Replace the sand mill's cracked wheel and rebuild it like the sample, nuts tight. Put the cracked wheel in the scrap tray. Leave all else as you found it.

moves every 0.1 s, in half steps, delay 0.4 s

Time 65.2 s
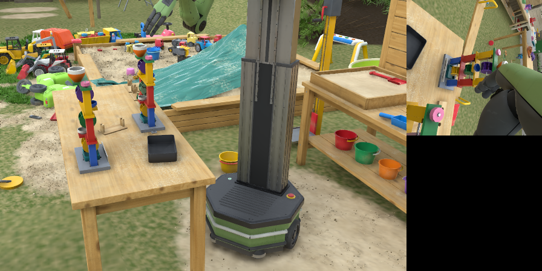C525 R449586700454583530469516406096t515488623i521606624m504606625r487607622e497589755

B487501465
B490501473
R543520419 B494501481
B497501490
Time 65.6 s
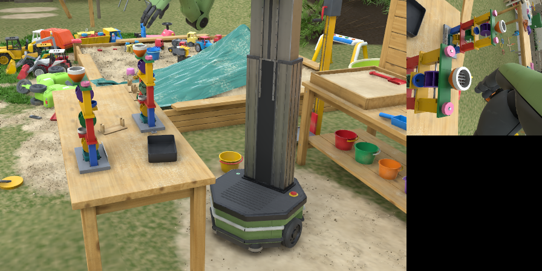C525 R449583732458583536455516412096t515488623i521606624m504606625r487607622e505588774

hold
R543518419
hold
hold
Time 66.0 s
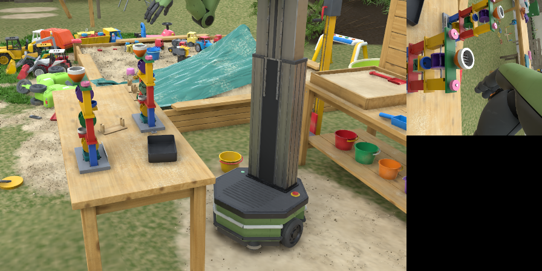C525 R451583741460583538451516414096t515488623i521606624m504606625r487607622e508588780

hold
hold
hold
hold
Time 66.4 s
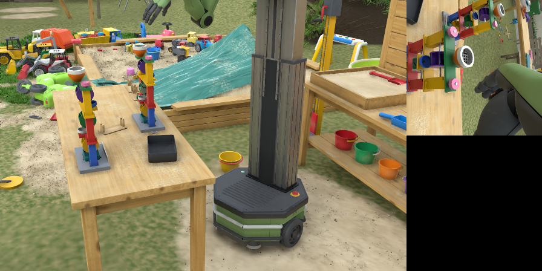C525 R449584742461584538451516415096t515488623i521606624m504606625r487607622e508588780

hold
hold
R556520414 B503500499
B514500497
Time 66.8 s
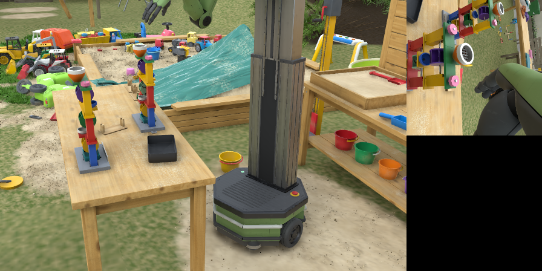C525 R449583743461583538451516415096t515488623i521606624m504606625r487607622e508588780

B529500493
B540499485
B542499478
B530499483
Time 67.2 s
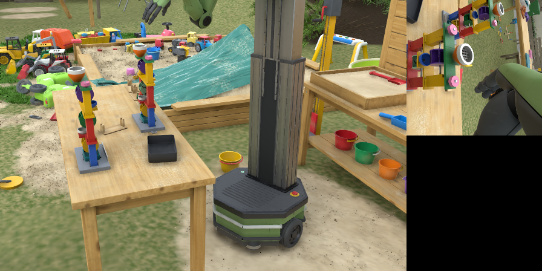C525 R449584742460584538451516414096t515488623i521606624m504606625r487607622e507588779

hold
hold
hold
hold
